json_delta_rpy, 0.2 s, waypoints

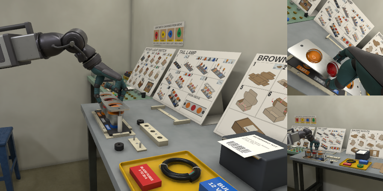R 678 29 90, 2 0 -100, 95 30 1, 61, tips 15 8 122, 24 84 123, 7 84 123, -8 28 65, -17 31 57. Base. Camera 727 -732 282, 9 97 -23, 100 -9 3

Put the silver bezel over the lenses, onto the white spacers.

{"arm": {"position": {"x": 0.0, "y": 0.0, "z": -4.0}, "rotation": {"roll": -0.3, "pitch": 0.2, "yaw": 0.1}, "grip": 0.50, "thumb": {"thumb_x": 0.9, "thumb_y": 20.8, "thumb_z": -3.3}, "index": {"index_x": -1.1, "index_y": -12.7, "index_z": -0.2}, "middle": {"middle_x": -0.3, "middle_y": -11.7, "middle_z": -2.0}, "ring": {"ring_x": -0.1, "ring_y": 0.1, "ring_z": -1.4}, "little": {"little_x": 0.4, "little_y": 0.0, "little_z": 0.6}}, "base": {"forward": -0.2, "left": 0.6, "turn_left": 0.0}}
